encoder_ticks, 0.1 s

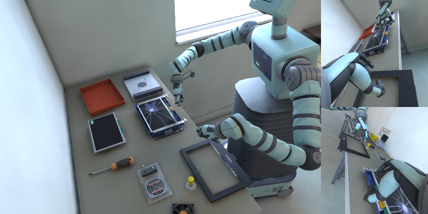R joints 71 36 -51 89 102 -58 7, 538 47 70, -11 31 -94, 40 88 24, 23, tips 13 15 90, 14 64 91, 5 37 62. L joints 19 53 9 117 105 -93 21, 468 296 70, -2 -20 -98, -81 58 -10, 23, tips 14 -14 90, 13 -64 92, 5 -37 62. Torso joints 175. Base. Camera 677 924 797, -3 -77 -64, -99 11 -8
2857,2453,1462,3057,3213,1383,2124,23,13,15,90,14,64,91,5,37,62,2268,2652,2155,3380,3238,992,2291,23,14,-14,90,13,-64,92,5,-37,62,175,0,0,2048

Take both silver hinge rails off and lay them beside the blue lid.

2841,2463,1508,2988,3361,1301,1918,23,13,14,90,14,64,91,5,37,62,2356,2628,2068,3356,3235,972,2253,23,14,-14,90,13,-64,92,5,-37,63,176,0,0,2048
